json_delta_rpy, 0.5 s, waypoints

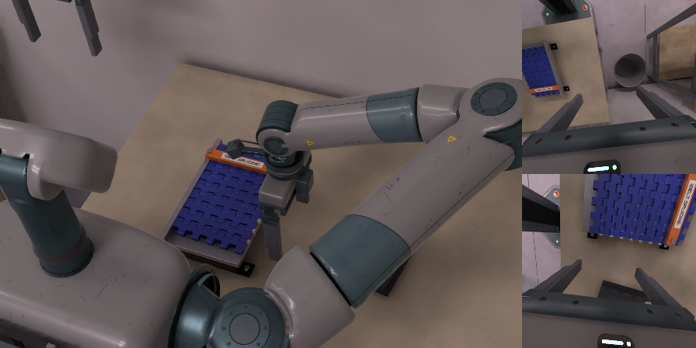R 423 -140 99, 0 0 -100, 100 0 0, 128. L 548 359 310, 0 0 -100, 0 100 0, 128. Base. Camera -318 -479 1215, 57 30 -76, 38 -92 -8

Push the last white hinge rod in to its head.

{"done": true}
